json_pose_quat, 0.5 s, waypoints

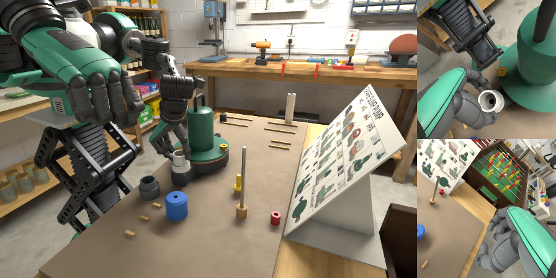R 536 -360 1124, 0 1 -100, 100 7 0, 14, tips 18 26 107, 17 68 108, 7 43 74, -10 41 66, -22 39 60. L 471 -87 925, 27 13 -95, 95 -17 24, 42, tips 13 -18 124, 24 -75 125, 6 -76 125, -9 -40 61, -21 -40 55. Base. Camera 793 -582 1254, -38 82 -43, 91 41 -3
{"right": {"position": [0.536, -0.360, 1.124], "rotation": [0.004, -0.681, -0.732, -0.002], "gripper": 0.014, "thumb": [0.018, 0.026, 0.107], "index": [0.017, 0.068, 0.108], "middle": [0.007, 0.043, 0.074], "ring": [-0.010, 0.041, 0.066], "little": [-0.022, 0.039, 0.060]}, "left": {"position": [0.471, -0.087, 0.925], "rotation": [0.037, 0.751, 0.643, 0.147], "gripper": 0.042, "thumb": [0.013, -0.018, 0.124], "index": [0.024, -0.075, 0.125], "middle": [0.006, -0.076, 0.125], "ring": [-0.009, -0.040, 0.061], "little": [-0.021, -0.040, 0.055]}, "base": [0.000, 0.000, 0.000]}

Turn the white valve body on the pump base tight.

{"right": {"index": [0.018, 0.067, 0.108], "ring": [-0.010, 0.040, 0.066]}, "left": {"position": [0.472, -0.088, 0.924], "rotation": [-0.045, 0.277, 0.949, 0.143], "gripper": 0.046, "thumb": [0.015, -0.016, 0.124], "index": [0.024, -0.077, 0.125], "middle": [0.006, -0.077, 0.125], "ring": [-0.009, -0.040, 0.063], "little": [-0.021, -0.040, 0.057]}, "base": [0.000, 0.000, -0.001]}
